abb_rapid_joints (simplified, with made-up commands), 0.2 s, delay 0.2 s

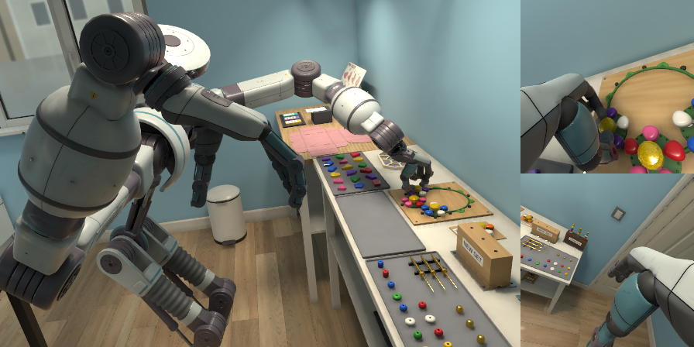R joints 16 82 65 97 87 -105 0, 475 -702 1300, 0 0 -100, 100 0 0, 119, tips 21 -14 152, 30 130 154, 6 130 155. L joints 127 30 -116 89 59 -76 105, 870 163 876, -1 1 -100, -79 -61 0, 12, tips 24 -35 133, 26 -81 135, 9 -55 87. Torso joints 410. Camera 610 -1231 1546, -19 91 -37, 98 15 -13
T_ROB_R: MoveAbsJ [15.6,82.2,65.4,97.3,86.9,-104.6,0.3], v10, fine, tool0;
T_ROB_R: g_MoveTo 119.0;
T_ROB_R: Set_thumb [21.3,-13.6,151.9];
T_ROB_R: Set_index [29.9,129.6,153.6];
T_ROB_R: Set_middle [5.7,130.3,154.5];
T_ROB_L: MoveAbsJ [127.3,30.5,-115.7,89.0,59.5,-75.7,105.3], v10, fine, tool0;
T_ROB_L: g_MoveTo 12.5;
T_ROB_L: Set_thumb [23.8,-34.8,132.8];
T_ROB_L: Set_index [25.8,-80.7,135.2];
T_ROB_L: Set_middle [8.6,-54.7,87.4];
Set_torso [409.7];

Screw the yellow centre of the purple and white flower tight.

T_ROB_R: Set_thumb [21.2,-13.5,151.9];
T_ROB_R: Set_index [30.0,129.5,153.6];
T_ROB_R: Set_middle [5.7,130.2,154.5];
T_ROB_L: MoveAbsJ [128.6,38.7,-117.5,91.4,62.3,-45.9,63.3], v200, fine, tool0;
T_ROB_L: g_MoveTo 0.0;
T_ROB_L: Set_thumb [24.2,-36.4,132.3];
T_ROB_L: Set_index [26.7,-77.6,134.2];
T_ROB_L: Set_middle [8.6,-54.7,87.2];
